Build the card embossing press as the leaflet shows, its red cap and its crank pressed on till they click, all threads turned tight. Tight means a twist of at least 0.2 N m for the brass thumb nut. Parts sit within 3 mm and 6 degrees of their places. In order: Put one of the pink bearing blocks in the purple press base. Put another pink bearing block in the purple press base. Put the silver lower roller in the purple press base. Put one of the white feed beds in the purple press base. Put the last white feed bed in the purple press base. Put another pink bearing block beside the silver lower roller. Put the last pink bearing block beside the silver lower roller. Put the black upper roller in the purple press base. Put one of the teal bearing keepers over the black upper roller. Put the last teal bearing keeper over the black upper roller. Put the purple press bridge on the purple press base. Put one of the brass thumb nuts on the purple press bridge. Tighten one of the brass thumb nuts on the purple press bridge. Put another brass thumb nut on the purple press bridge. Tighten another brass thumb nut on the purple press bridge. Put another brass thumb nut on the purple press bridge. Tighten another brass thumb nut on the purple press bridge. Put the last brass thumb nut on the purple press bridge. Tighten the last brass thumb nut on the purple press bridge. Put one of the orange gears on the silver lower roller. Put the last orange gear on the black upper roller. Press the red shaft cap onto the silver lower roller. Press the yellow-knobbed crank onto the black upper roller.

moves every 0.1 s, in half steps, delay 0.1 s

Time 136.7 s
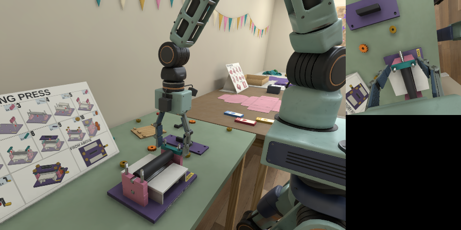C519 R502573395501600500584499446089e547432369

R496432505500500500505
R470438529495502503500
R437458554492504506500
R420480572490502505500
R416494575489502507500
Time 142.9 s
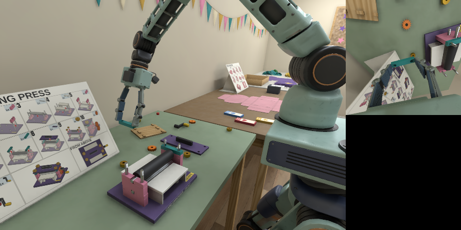C519 R464561418480594472583501444075e533442392

R543486394499500498500
R535488393
R526490393
R523492390
R521494389
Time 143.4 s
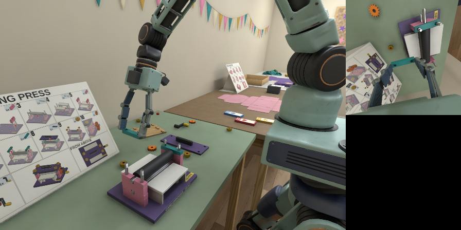C519 R473558388481594472583500444075e545432380

R521496389498498499500
R523500396498496499500
R523504403498496499500
R522508429
R515512459498498499500
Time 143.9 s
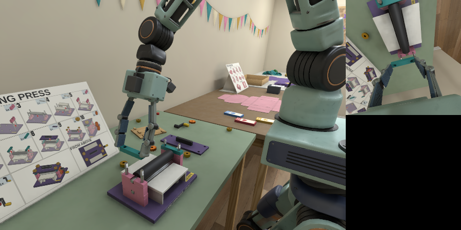C519 R478558364482594472584500446075e551429373

R508508481
hold
hold
hold
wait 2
R500500500502500501500
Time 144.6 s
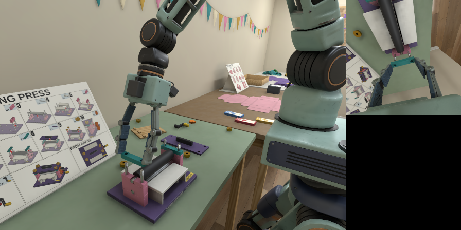C519 R479560360482594471584499446075e551429372

hold
hold
hold
R500504500
R501510498
R501516498
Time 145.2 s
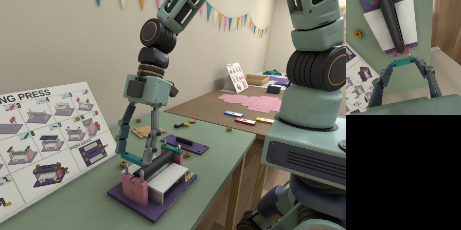C519 R479560360482594471584500446075e552429372

R500520500e486510491
R500522500
R498520499
R499512504
R498504506
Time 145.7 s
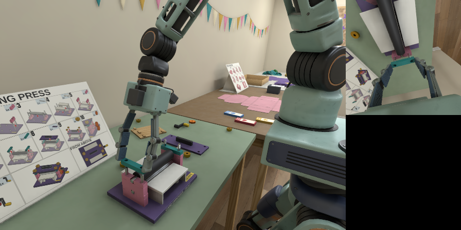C519 R479565360482594471584500446075e548431370

R499500504
hold
hold
R500506500
R499512498
R499514496
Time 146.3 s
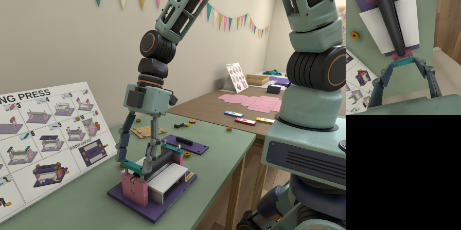C519 R479566360482594471584500446075e547432371

R499512498
R501518498
R501524498
R500532500
R500536500
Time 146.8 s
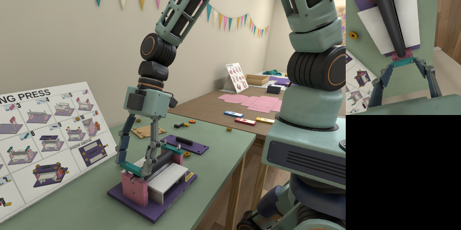C519 R479568360481594471584500446076e545433371

R500534500
R500528500
R500518500
hold
hold
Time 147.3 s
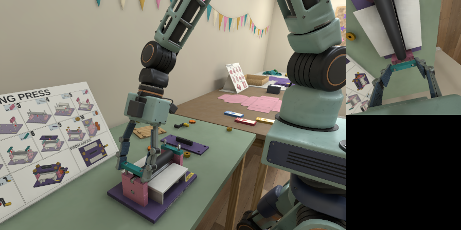C519 R479571360481594471584500446075e543434371

R500504500
R500492500
R501490496
R502492492
hold
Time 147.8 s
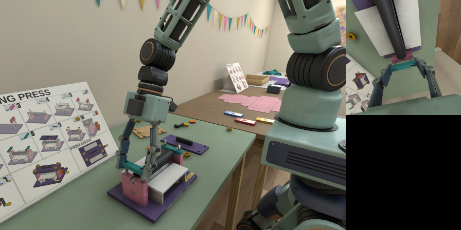C519 R479570360482594472584500446074e544434371

hold
R498502499
R499504504
R499508504
R499510502
R500510500
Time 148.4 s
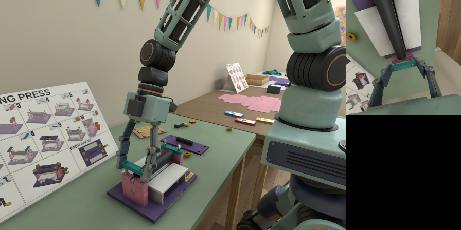C519 R479571360482594471584500446074e544434371

R500510500
R500514500
R500516500
hold
hold
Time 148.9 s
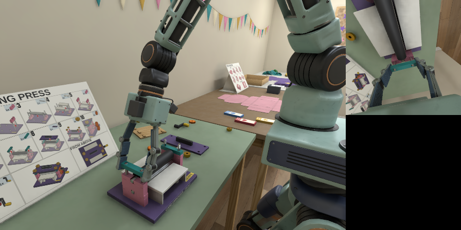C519 R479571360481594471584500446075e543434372

R500512500
R500508500
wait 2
R498508501
R496508501
R496508499
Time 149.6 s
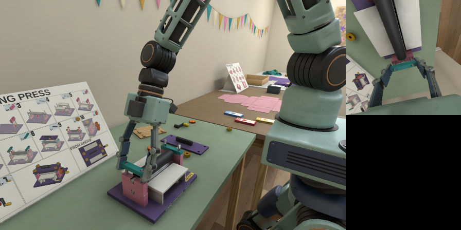C519 R479571360482594471584500446074e543434371

R499508498
hold
R501508498
R502508501
hold
R501508502
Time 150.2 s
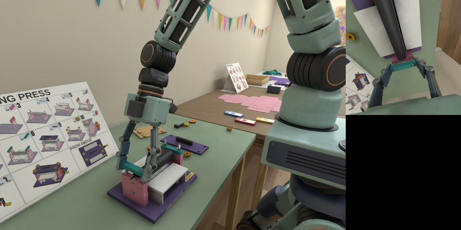C519 R479571360481594471584500446074e543434371

R499508504
R498508501
hold
hold
R500508500
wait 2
R496508501
R494508500
hold
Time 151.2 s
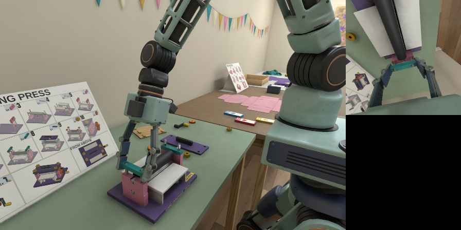C519 R479571360482594471584500446075e543434371

R495508496
R497508495
hold
R501506496
R503506497
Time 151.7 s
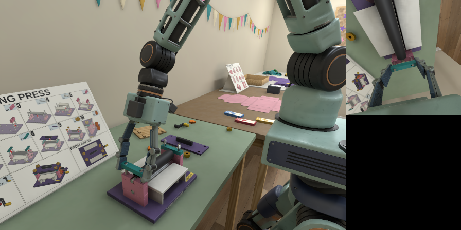C519 R479571360482594471584500446075e543434371

R505506497
R506506500
R506506502
R503504505
R500502506
R498502508
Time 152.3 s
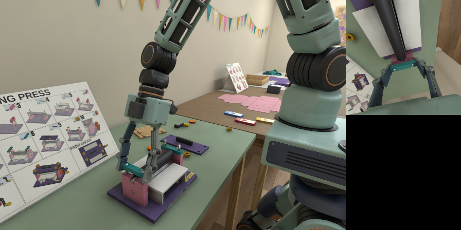C519 R479572360482594471584500446074e543434372

R496502507
hold
R495500503
hold
R498500501
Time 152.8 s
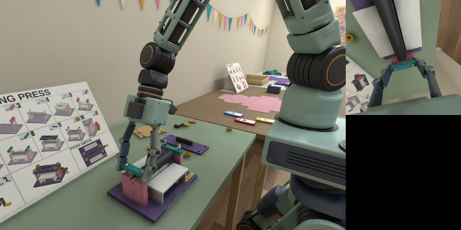C519 R479572360482594471584499446074e542435371

R499500502
hold
hold
R500502500
R500504500
R498506499
